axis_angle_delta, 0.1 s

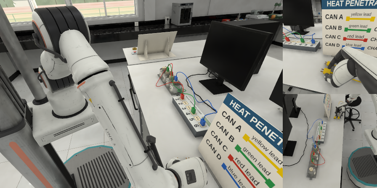R 351 -485 28, 25 49 -83, 89 -46 0, 7, tips 23 46 175, 23 87 177, 9 62 94, -14 58 83, -30 58 75. Camera 75 -687 590, 42 71 -56, 85 -53 -4

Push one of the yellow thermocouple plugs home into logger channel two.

position: -0.1 0.0 1.5; rotation: 0.23 0.20 0.95 0.1; gripper: 0.0; thumb: 0.1 0.3 0.0; index: 0.0 -0.3 0.0; middle: 0.0 0.0 -0.3; ring: -0.1 0.1 -0.3; little: 0.0 0.1 -0.2
